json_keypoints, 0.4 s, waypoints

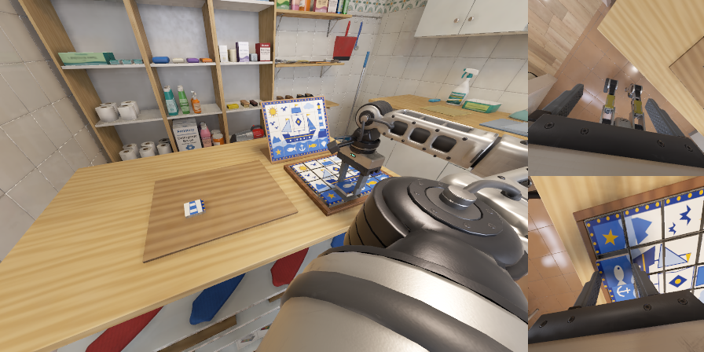R 152 -562 55, 0 0 -100, 87 -50 0, 54. L 377 145 246, 0 0 -100, 0 -100 0, 110. Base. Head -52 36. Camera 94 -69 389, 50 -64 -58, -78 -62 0
{"right": {"points": [152.5, -562.2, 174.6, 120.3, -543.9, 54.6, 184.4, -580.7, 54.5]}, "left": {"points": [376.4, 144.7, 366.2, 376.6, 79.7, 246.2, 376.5, 209.7, 246.2]}, "base": [0.0, 0.0, 0.000], "head": [-0.902, 0.621]}

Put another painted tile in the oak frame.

{"right": {"points": [152.8, -562.1, 168.0, 124.3, -546.4, 48.0, 180.7, -578.5, 48.0]}, "left": {"points": [376.5, 144.8, 366.1, 376.6, 79.8, 246.1, 376.5, 209.8, 246.1]}}
